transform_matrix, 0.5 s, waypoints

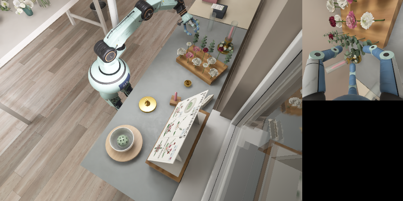R 403 582 207, 75 -23 -62, -36 64 -68, 58, tips 0 -37 147, 32 19 147, -32 19 147. Base. Camera 760 -616 1236, -30 40 -87, 87 49 -7
matrix: -0.553 -0.362 0.751 0.403 -0.735 0.637 -0.234 0.582 -0.393 -0.681 -0.618 0.207; gripper: 0.058; thumb: 0.000 -0.037 0.147; index: 0.032 0.019 0.147; middle: -0.032 0.019 0.147
base: 0.000 0.000 0.000

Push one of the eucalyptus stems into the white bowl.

matrix: -0.552 -0.363 0.751 0.418 -0.735 0.637 -0.233 0.576 -0.394 -0.680 -0.618 0.161; index: 0.032 0.018 0.147; middle: -0.032 0.018 0.147
